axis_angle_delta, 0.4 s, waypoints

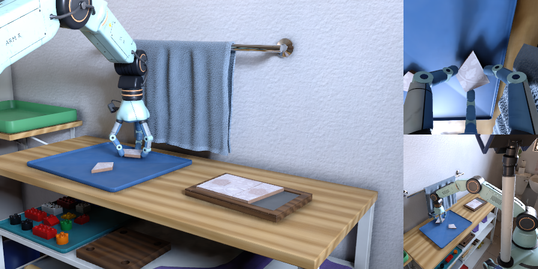R 481 410 26, 1 0 -100, 99 -16 1, 57, tips 0 -35 146, 30 18 146, -33 20 146. Base. Camera -7 -793 369, 50 84 -22, 86 -51 1

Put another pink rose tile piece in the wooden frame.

position: 0.5 -4.2 3.1; rotation: 0.02 0.00 -1.00 12.6; gripper: 4.2; thumb: 0.0 0.6 -0.1; index: -0.5 -0.4 -0.1; middle: 0.6 -0.3 -0.1
